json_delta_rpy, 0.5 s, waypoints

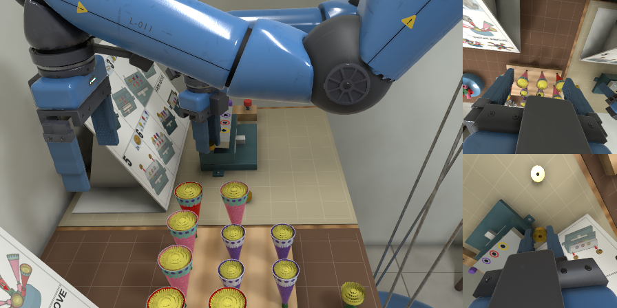R 507 -108 881, 0 1 -100, 46 89 1, 26. L 595 187 1040, 0 0 -100, 0 -100 0, 94. Base. Camera 343 629 1343, 13 -83 -55, -99 -12 -5

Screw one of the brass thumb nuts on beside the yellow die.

{"right": {"position": {"x": 11.8, "y": -54.1, "z": 17.0}, "rotation": {"roll": -0.4, "pitch": 0.2, "yaw": 20.0}, "grip": 0.00}, "left": {"position": {"x": 0.1, "y": -0.1, "z": -0.1}}}
